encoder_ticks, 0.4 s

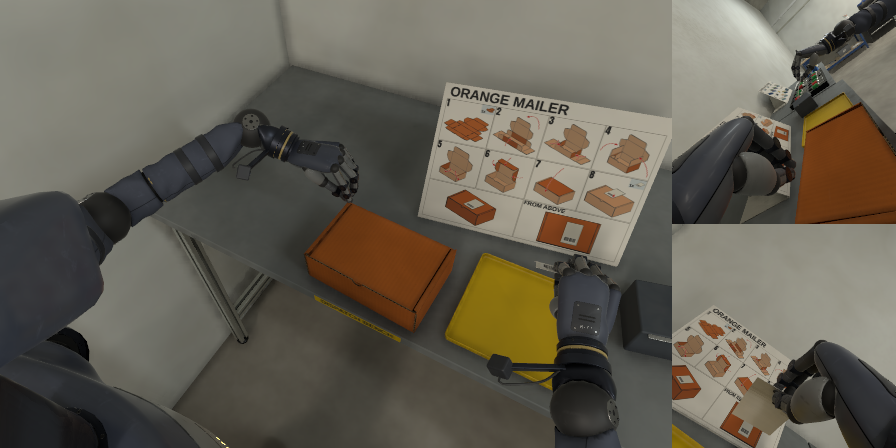R joints 2 48 -9 113 6 -13 42, 596 -294 1055, 79 20 -57, 56 14 82, 0, tips 15 41 124, 21 53 125, 4 52 124, -12 48 121, -27 50 110. L joints 56 37 -50 73 118 -60 -67, 612 109 1022, 10 -49 -87, -16 85 -50, 0, tips 15 -43 125, 21 -53 126, 4 -51 125, -13 -51 122, -27 -53 109. Torso joints 755. Base. Camera 111 -223 1675, 51 37 -78, 51 -86 -7
2076,2595,1950,3336,2115,1901,2527,0,15,41,124,21,53,125,4,52,124,-12,48,121,-27,50,110,2680,2468,1474,2884,3386,1360,1284,0,15,-43,125,21,-53,126,4,-51,125,-13,-51,122,-27,-53,109,755,0,0,2048

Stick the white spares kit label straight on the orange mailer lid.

2097,2431,1889,3418,1976,1754,2495,0,17,49,121,21,47,123,4,48,122,-12,48,121,-27,50,110,2679,2468,1475,2884,3386,1361,1283,0,15,-47,124,20,-50,125,4,-50,125,-13,-52,122,-27,-53,109,755,0,0,2048
